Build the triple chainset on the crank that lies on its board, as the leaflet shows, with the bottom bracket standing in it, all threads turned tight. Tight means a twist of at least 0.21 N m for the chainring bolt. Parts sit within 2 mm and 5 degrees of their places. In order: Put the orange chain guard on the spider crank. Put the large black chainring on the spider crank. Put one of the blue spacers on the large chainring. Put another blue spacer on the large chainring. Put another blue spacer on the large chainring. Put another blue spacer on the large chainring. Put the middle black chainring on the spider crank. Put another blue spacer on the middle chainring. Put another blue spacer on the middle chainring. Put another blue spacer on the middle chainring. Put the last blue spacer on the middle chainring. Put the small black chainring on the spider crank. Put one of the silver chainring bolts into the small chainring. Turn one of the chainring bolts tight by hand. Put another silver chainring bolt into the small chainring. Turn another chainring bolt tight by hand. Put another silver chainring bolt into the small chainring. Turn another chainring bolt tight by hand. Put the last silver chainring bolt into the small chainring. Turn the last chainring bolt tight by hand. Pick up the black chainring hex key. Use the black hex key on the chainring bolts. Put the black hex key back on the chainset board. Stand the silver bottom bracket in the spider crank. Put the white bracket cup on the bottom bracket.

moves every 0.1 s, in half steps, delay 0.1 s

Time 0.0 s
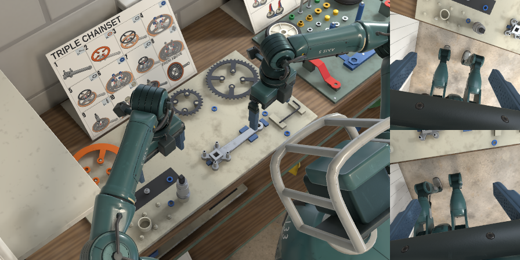C554 R537770451500600499571501570110e608727471 L473757409500600501571499570110e456719337

hold
B501499500
B502495500
B504489500
B506483501
B508478501
B510474501
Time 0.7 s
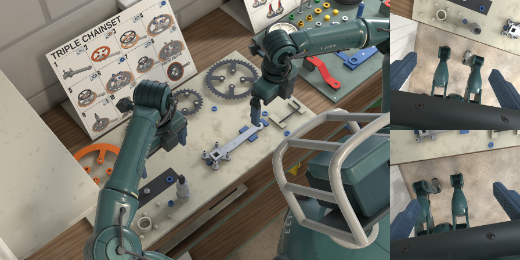C554 R539770455500600500571501570110e610727475 L475757413500600501571499570110e458719341

B511471500
B512468501
B513466501
B514465501
B514464501
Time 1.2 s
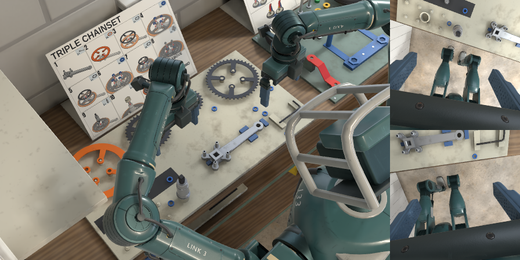C554 R546770472500600499571501571110e618727495 L483757430500600501571499570110e467719360

B514464501
B514465501
B513467501
B511469501
B510473501
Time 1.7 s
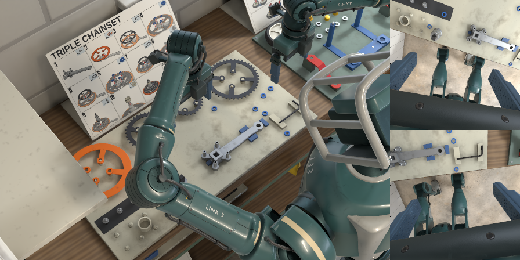C554 R554770491500600499570501571110e626727513 L490757449500600501571500571110e475719378

B509477501
B507481500
B505486500
B503492500
hold
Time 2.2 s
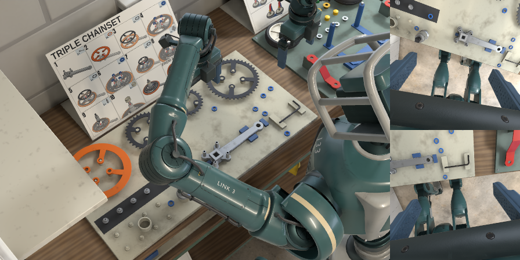C554 R559770501500600499570501571110e630727521 L495757459500600500571500571110e479719386

hold
hold
hold
hold
hold
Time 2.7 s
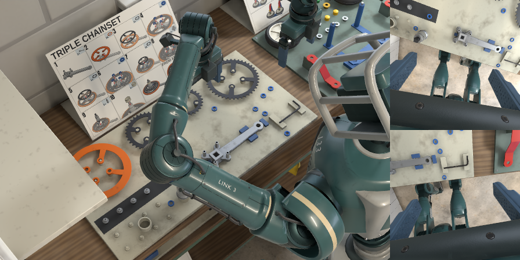C554 R559770501500600499570501571110e630727522 L495757459500600501571500571110e479719387

R498504501500504500460 L497504499500496500460
R488524508500520500460 L484520501500476500460
R477550516500538500460 L468538503500454500460
R465572524500554500460 L456550504500440500460
R461582527500566500460 L452554504500434500460
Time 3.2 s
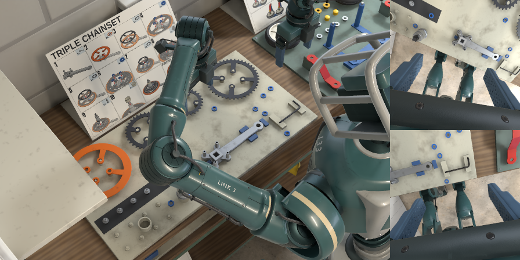C554 R555777504500600500583501556087e627730523 L491763459500600501552500585084e477721386

R459584528500570500460e469516507 L453556506500432500462e492512496
R460586530500570500463e465516505 L453556506500430500500e493510497
R459586528501570502500 L453554503500430500500e492514498
R459588528501570502500 L453554503500430500500e490518500
R459586528501568502500 L452556504501432502500e492518503
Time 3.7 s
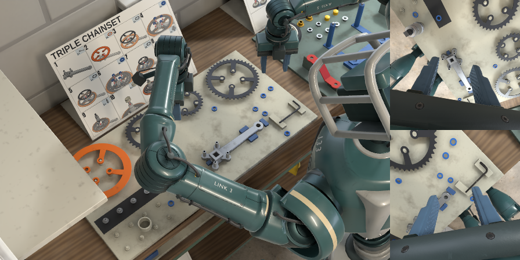C554 R545801512500600500600500493042e616735525 L478778461501600500490500599042e475726385

R459586528501568502500 L452556504501432502500e493518505
R459586528501570502500 L453556503500432500500e493518507
R458584527501568502500 L455554505500432500500
R463574523500560500500 L453554506501432502500
R472558519500548500500 L452554504499430503500
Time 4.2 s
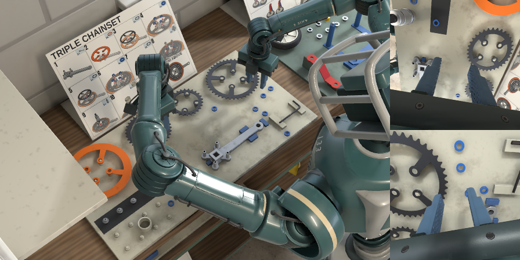C554 R534824519501600500576500435036e603745525 L465793462500600500432500573042e473731388

R484532511501528502500 L453556503500430500500
L453556503500432500500
L453554503501432502500
R500500500 L455554505501432502500
L452556504499432503500
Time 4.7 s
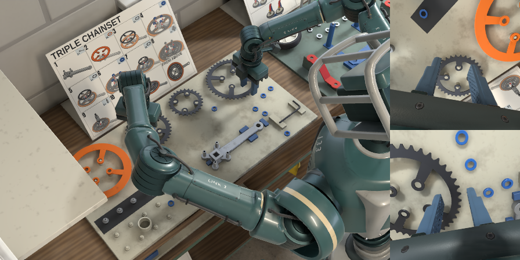C554 R531830521500600500564500423036e600747525 L453807463500600500403500522042e472737391

L452556504499432503500
L455554505500430500500
L455554505500432500500
L456550504501438502500
L463544503501446502500
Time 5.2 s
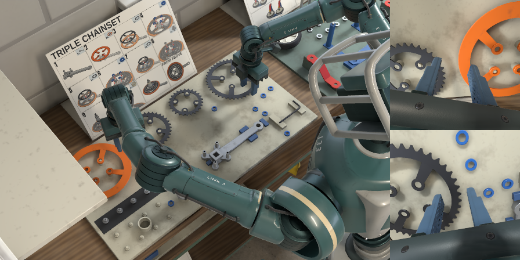C554 R531830521500600500564500423036e600747525 L440822464501600500409501458042e472748399

L478526500501468502500
L493508500499490503500
hold
L501498502500500500500
L500500500
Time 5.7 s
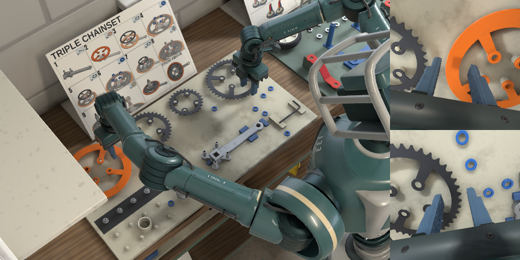C554 R531830521500600500564500423036e600747525 L435828465500600500423500436042e473753403

hold
L500502500
L499512503
L498524504
L499528503
L500522500
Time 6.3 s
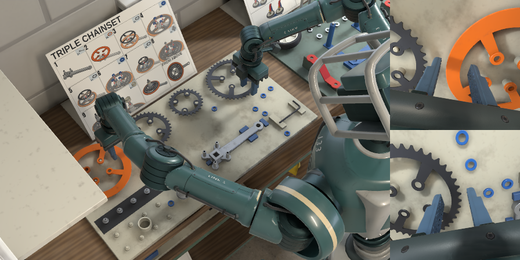C554 R531830521500600500564500423036e600747525 L435831465500600500423500436042e473755404

L500512500
hold
hold
L500500500
L500500500500502500460
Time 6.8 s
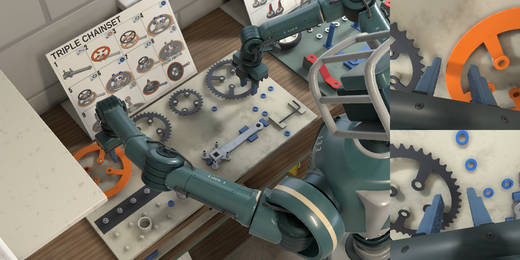C554 R531830521500600500564500423036e600747525 L435834465500600500423500436042e473757404

L500500500500502500460
L500500500500500500465
hold
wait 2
L500498500
L500492500
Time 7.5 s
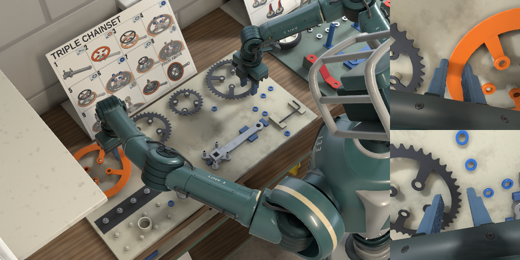C554 R531830521500600500564500423036e600747525 L435834465500600500423500437022e473757404

L500482500
L500476500
L500474500
L500484500
hold
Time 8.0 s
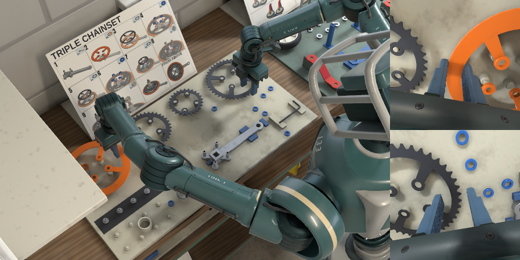C554 R531830521500600500564500423036e600747525 L435829465500600500423500437022e473754403

hold
L530498494500516500500
L563496486500534500500
L593494477500550500500
L615496474499562498500
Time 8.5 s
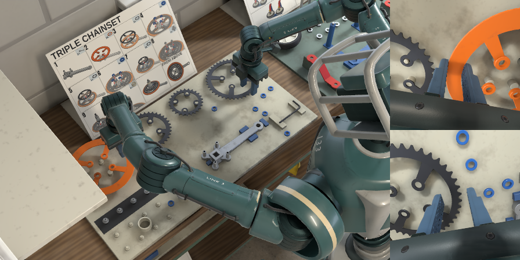C554 R531830521500600500564500423036e600747525 L444828463500600500413500451022e471747395

L624494472499566498500
L624494472499568498500
L624494472499568498500
L625494474499566498500
L624494472499566498500e507480503
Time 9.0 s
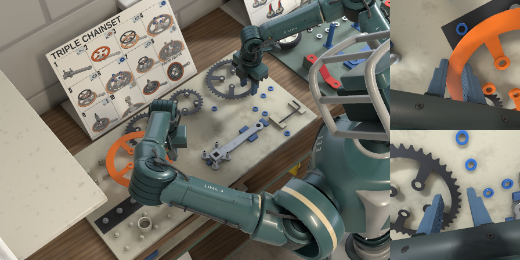C554 R531830521500600500564500423036e600747525 L477826456499600500401499511022e470740387

L624492472499568498500e510476510
L625494474499568498500e512480524
L621494475499564498500
L602494478500554500500
L576496484500542500500
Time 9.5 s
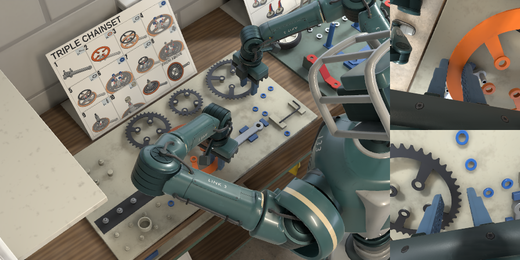C554 R531830521500600500564500423036e600747525 L508825449500600500422500563022e472736392

L540498492499524498500
L513500498
hold
hold
hold
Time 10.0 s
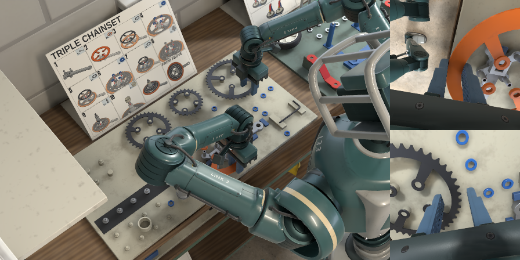C554 R531830521500600500564500423036e600747525 L518824446500600500436500577022e474735396

R500504500 L499504498
R500506500 L499510498501500502500
R500508500 L501512497
R499508503 L501510497501498502500
R499510503 L501510497
R501510502 L501512497
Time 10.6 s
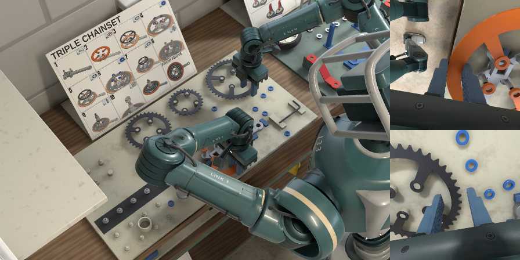C554 R531832521500600500564500423036e600748525 L518827446499600501436499577022e474736397

R500510500 L499512498
R500508500 L500510500
R500508500 L500510500
R500510500 L500512500500500500500
L498512501
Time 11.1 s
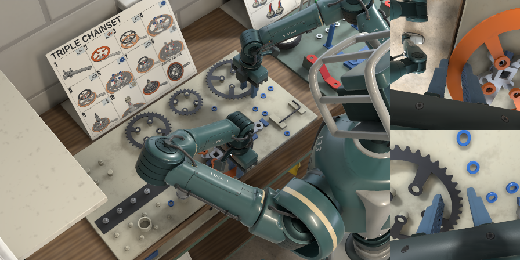C554 R531835521500600500564500423036e600750525 L518830446499600501436499577022e474738398

L500512500
L500512500
L500510500e505498507
L500510500
L500510500
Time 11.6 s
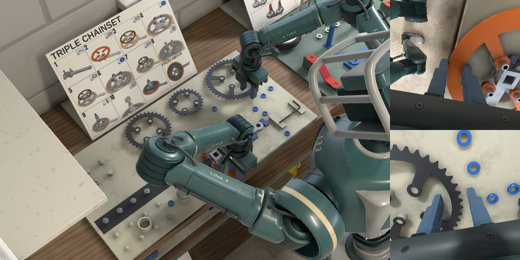C554 R531835521500600500564500423036e600750525 L518833446499600501436499577022e474739399

hold
hold
hold
R500500500500500500464 L500502500500500500516
hold
hold
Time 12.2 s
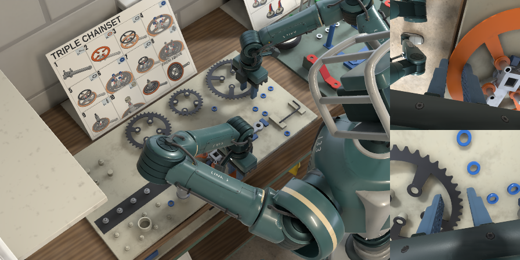C554 R531835521500600500564500423032e600750525 L518834446499600501436499577027e474740399

hold
hold
hold
R500496500 L500494500
R500488500 L500484500
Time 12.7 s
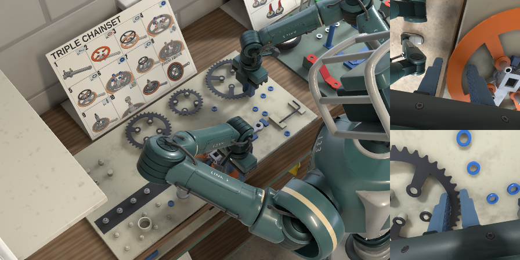C554 R531835521500600500564500423016e600750525 L518834446499600501436499577038e474740399

R500478500 L500482500
R500472500
R500476500501500502500
hold
hold
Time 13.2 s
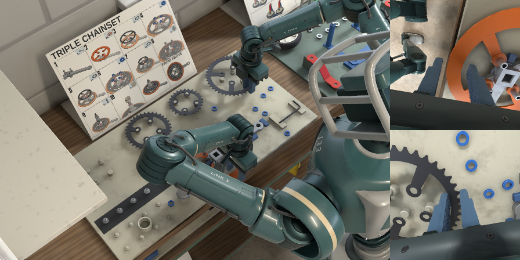C554 R531830521500600500564500423016e601747525 L518832446499600501436499577038e474738398

hold
R496498481 L500498500500500500492
R490496458 L498490501
R487494439e476486490 L493460500502502499500
R485496430e472486488 L482434498501506497500
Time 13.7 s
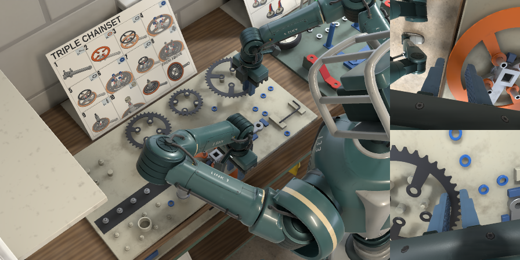C554 R530830517500600500564500423016e600747525 L518831446499600501436499577030e474738398

R485496423e468486486 L450430498500516490500
R484494417 L418444498503528483500
R481494413 L397470496505534479500
R483494412 L390492496505536479500
R483496412 L386500496508538480500
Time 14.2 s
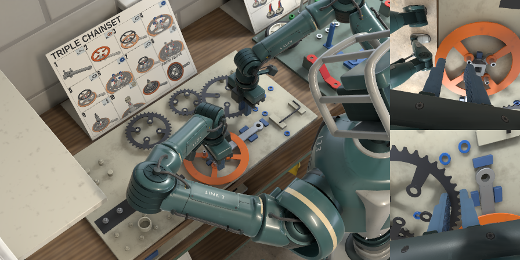C554 R526828495500600500564500423016e590744520 L502816445510599503451502587030e469736378

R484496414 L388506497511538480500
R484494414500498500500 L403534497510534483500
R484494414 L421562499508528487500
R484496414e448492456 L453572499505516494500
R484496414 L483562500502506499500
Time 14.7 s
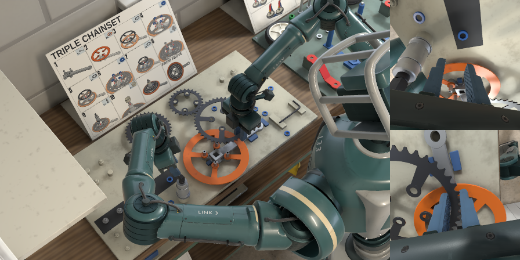C554 R521827472500600500564500424016e577742512 L474823445529596505481501598030e466750370

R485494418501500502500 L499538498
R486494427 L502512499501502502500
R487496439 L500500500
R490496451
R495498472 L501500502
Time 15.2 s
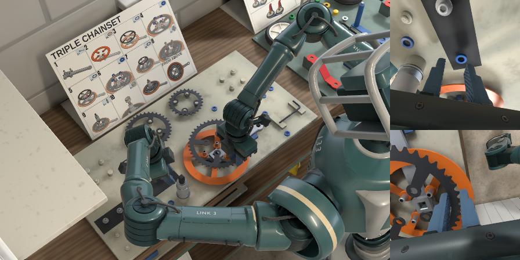C554 R517826451500600500564500424016e566742500 L472831445529595505484500599030e466754371

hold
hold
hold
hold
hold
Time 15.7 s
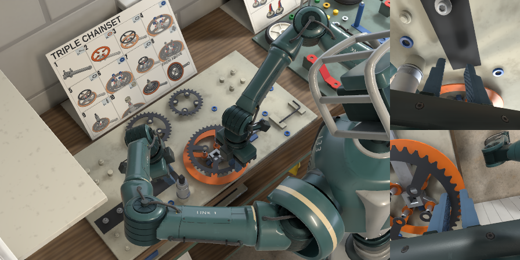C554 R517826447500600500564500424016e564742498 L472831445529596505484500599030e466754371

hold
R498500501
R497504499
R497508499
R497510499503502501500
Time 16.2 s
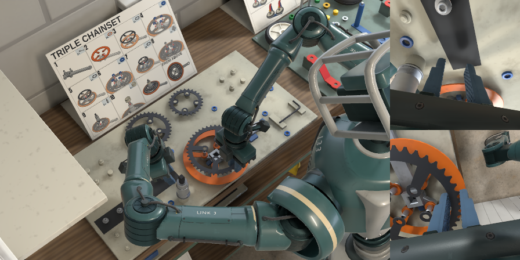C554 R516827447500600500564500423016e563742498 L472831445529596505484500599030e466754371

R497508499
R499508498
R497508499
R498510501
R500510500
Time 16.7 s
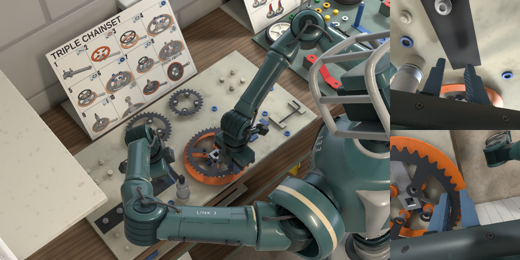C554 R516829447500600501564501423016e562744497 L472831445529596505484500599030e466754371

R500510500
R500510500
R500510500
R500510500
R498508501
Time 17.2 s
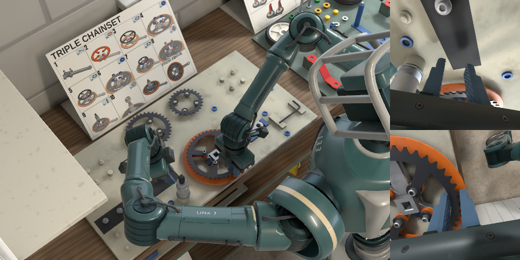C554 R516832447500600501564501423016e562745497 L472831445529596505484500599030e466754371

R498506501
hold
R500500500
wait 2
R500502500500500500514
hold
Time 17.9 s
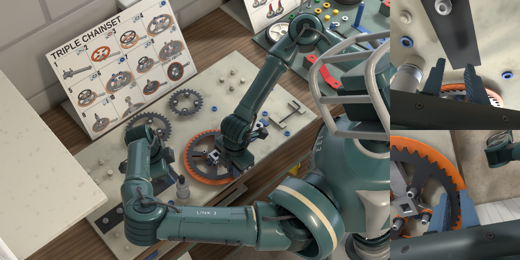C554 R516834447500600501564501423016e562746496 L472831445529596505484500599030e466754371

hold
hold
R502494499 L499498513501504504500
R502486499 L497496538500510514500e504484544
R510474510500492500500 L495494567500518524500
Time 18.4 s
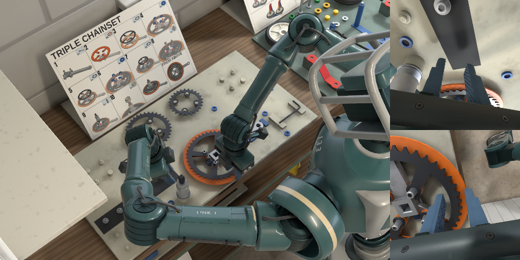C554 R516833447500600501564501423030e562746496 L472831446528596505485499599030e466754372

R527466525499480498500 L495492588498526533500
R552474547499464498500 L497492590497528531500
R577496569500446500500e570480566 L496492576497524527500
R591512578500434500500e583488571 L496494551498516518500
R593514582499430498500e592496570
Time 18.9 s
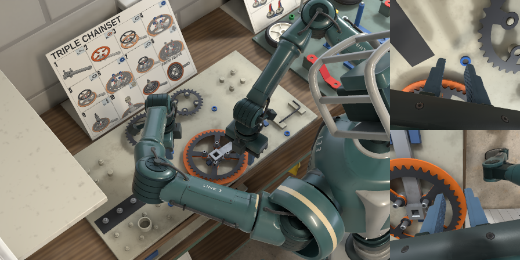C554 R529828459499600500585501448030e577740511 L471829468502600499508500600030e471749398

R593516582501432497500e598500564
R593516582501432497500e608502557
R586514574501438497500e604504545 L500502500
R569510561501450497500e587502530
R545508537501466497500e556500517
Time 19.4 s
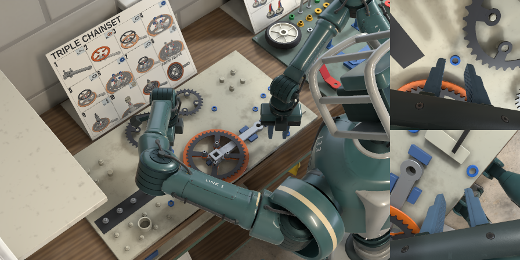C554 R552832478499600500600501502030e600741523 L471829469500600499509501600030e471749398

R519504516
hold
R498500501500500500500 L500500500
hold
hold
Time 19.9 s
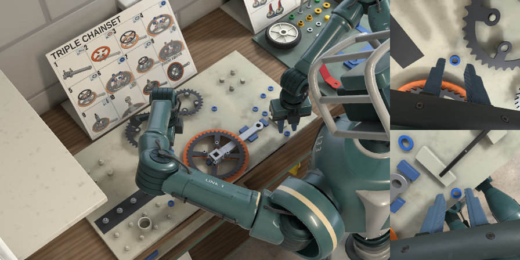C554 R557833483500600500599500517030e607741525 L471829469500600500509500600030e471749398

L502514499501502502500
L502528499
L502532499
L500528500
L500516500
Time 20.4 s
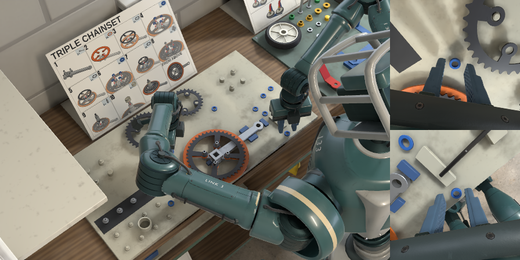C554 R557833483500600500599500517030e607741525 L471834469500600500510500600030e471751399

hold
hold
L500500500500500500470
hold
hold
hold
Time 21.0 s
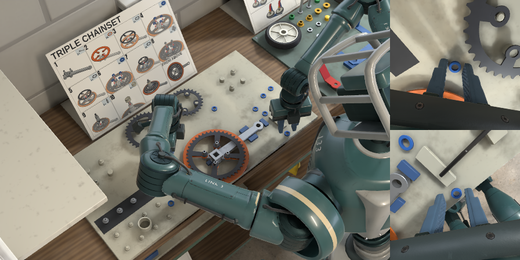C554 R557833483500600500599500517030e607741525 L471836469500600500510500600017e471753399

hold
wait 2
L500496500
L504488499
L521466495
L545450491
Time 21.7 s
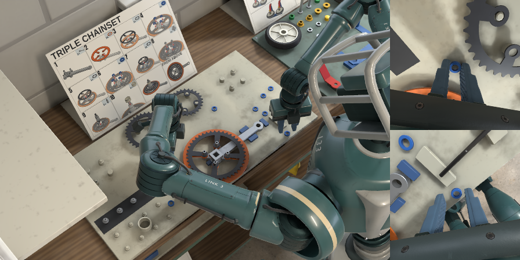C554 R557833483500600500599500517030e607741525 L472835469500600500510500600017e471752399

L579452484e504456488
L604464479e507458495
L594482478500498500500e507474503
L567498485e505484504
L536504492
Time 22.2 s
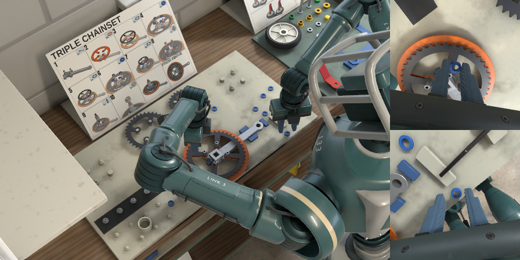C554 R557833483500600500599500517030e607741525 L492824464499600501509500600017e472742397

hold
hold
hold
R500502500 L500504500
R502506499 L500506500499500498500
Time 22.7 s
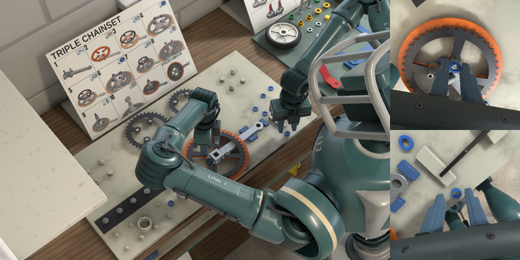C554 R557833483500600500599500517030e607741525 L496825463500600500509500600017e473741397

R502510496 L499508498
R502510496 L499508498
R503510498 L499508498502502499500
R502510499 L500508500
R500510500 L500510500500500500500
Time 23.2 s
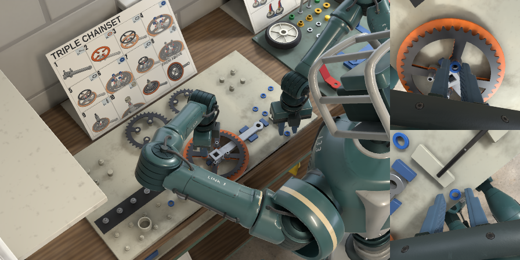C554 R558835482500600500599500517030e606742526 L496827463501600500510500600017e472743397

R500510500503500501500 L500510500
R500508500 L500510500
R500504500500500500500 L500510500
L500510500
L499510503
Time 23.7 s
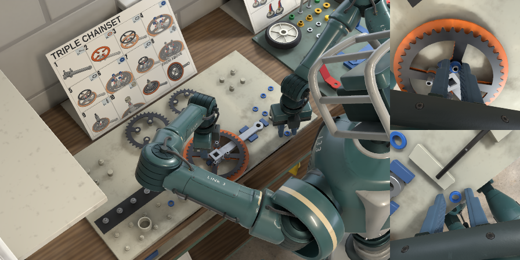C554 R558837482500600500599500517030e605744526 L496830463501600500510500600017e472745398

L500508500
hold
hold
R500500500500500500470 L500502500499500498510
L500502500499500498508
